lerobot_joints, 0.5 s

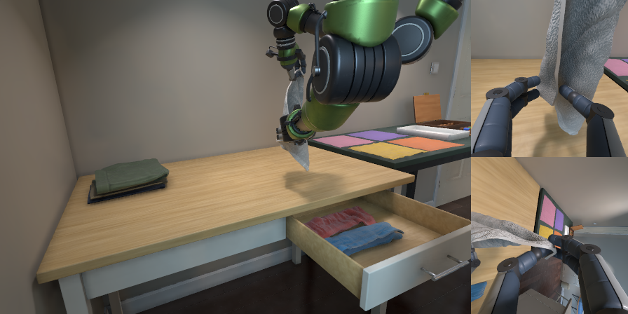R joints -32 29 89 -22 -112 81, 633 -65 1218, 49 -72 -49, 21 -45 87, 0, tips 0 -5 142, 12 6 144, -12 8 145. L joints -19 0 73 96 -32 -5, 616 -6 1004, 95 -18 -26, -19 -98 -1, 29, tips 0 24 145, 12 -23 147, -12 -23 147. Torso joints 833. Base. Camera -201 533 1184, 90 -36 -26, -38 -92 -5
{"right_j1.pos": -32.0, "right_j2.pos": 29.0, "right_j3.pos": 88.6, "right_j4.pos": -22.1, "right_j5.pos": -111.7, "right_j6.pos": 81.3, "right_grip.pos": 0, "right_thumb_x.pos": 0.0, "right_thumb_y.pos": -4.6, "right_thumb_z.pos": 141.7, "right_index_x.pos": 11.5, "right_index_y.pos": 6.4, "right_index_z.pos": 144.2, "right_middle_x.pos": -11.5, "right_middle_y.pos": 7.8, "right_middle_z.pos": 145.3, "left_j1.pos": -19.3, "left_j2.pos": 0.2, "left_j3.pos": 72.6, "left_j4.pos": 95.7, "left_j5.pos": -31.9, "left_j6.pos": -4.7, "left_grip.pos": 23, "left_thumb_x.pos": 0.0, "left_thumb_y.pos": 23.7, "left_thumb_z.pos": 145.4, "left_index_x.pos": 11.5, "left_index_y.pos": -22.6, "left_index_z.pos": 146.8, "left_middle_x.pos": -11.5, "left_middle_y.pos": -22.7, "left_middle_z.pos": 146.5, "t1.pos": 832.6, "forward.pos": 0.0, "left.pos": 0.0, "turn_left.pos": 0.0}

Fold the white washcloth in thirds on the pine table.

{"right_j1.pos": -32.0, "right_j2.pos": 29.0, "right_j3.pos": 88.6, "right_j4.pos": -22.1, "right_j5.pos": -111.7, "right_j6.pos": 81.3, "right_grip.pos": 0, "right_thumb_x.pos": 0.0, "right_thumb_y.pos": 13.1, "right_thumb_z.pos": 131.2, "right_index_x.pos": 11.5, "right_index_y.pos": -8.1, "right_index_z.pos": 137.1, "right_middle_x.pos": -11.5, "right_middle_y.pos": -8.4, "right_middle_z.pos": 136.8, "left_j1.pos": -19.5, "left_j2.pos": 0.5, "left_j3.pos": 72.0, "left_j4.pos": 96.3, "left_j5.pos": -31.8, "left_j6.pos": -5.3, "left_grip.pos": 10, "left_thumb_x.pos": 0.0, "left_thumb_y.pos": 11.4, "left_thumb_z.pos": 141.3, "left_index_x.pos": 11.5, "left_index_y.pos": -12.0, "left_index_z.pos": 143.8, "left_middle_x.pos": -11.5, "left_middle_y.pos": -13.6, "left_middle_z.pos": 143.6, "t1.pos": 832.6, "forward.pos": 0.0, "left.pos": 0.0, "turn_left.pos": 0.0}
